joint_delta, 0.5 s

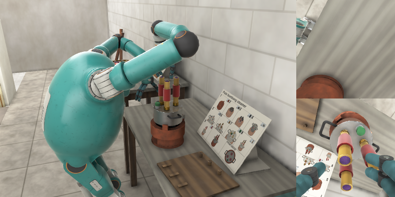R joints 129 57 -71 120 112 -87 -26, 366 -37 409, 17 10 -98, -49 87 0, 58, tips 0 -38 146, 12 37 147, -12 37 147. L joints 97 84 -84 133 -91 76 101, 363 245 191, 0 2 -100, 87 50 1, 126, tips 0 95 132, 12 -93 134, -12 -93 134. Torso joints 443. Base. Camera -86 -1190 769, 28 89 -37, 95 -31 -2

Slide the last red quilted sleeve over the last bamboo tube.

R548498535498657428532512t500494500i500506500m500507500 L497498498498498498499500t500501499i500499500m500499500 T501 B500500500
